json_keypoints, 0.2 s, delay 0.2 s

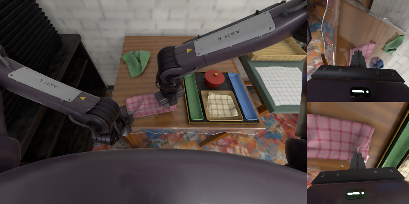R 407 -73 734, 10 -9 -99, 41 -90 13, 2. L 357 113 725, 64 -13 -76, 77 21 61, 2. Base. Head 0 60. Camera 122 1 1249, 50 0 -87, 0 -100 0
{"right": {"points": [395.1, -62.0, 852.7, 402.5, -63.4, 732.4, 411.6, -83.4, 735.2]}, "left": {"points": [280.7, 128.6, 816.4, 365.3, 115.2, 731.6, 348.6, 110.7, 718.4]}, "base": [0.0, 0.0, 0.000], "head": [0.000, 1.046]}

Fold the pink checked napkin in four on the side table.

{"right": {"points": [391.9, -29.6, 845.9, 400.9, -59.6, 729.5, 410.2, -79.5, 737.7]}, "left": {"points": [277.9, 128.4, 816.3, 363.7, 114.9, 732.7, 345.9, 110.1, 718.5]}, "base": [0.0, -0.1, 0.000]}
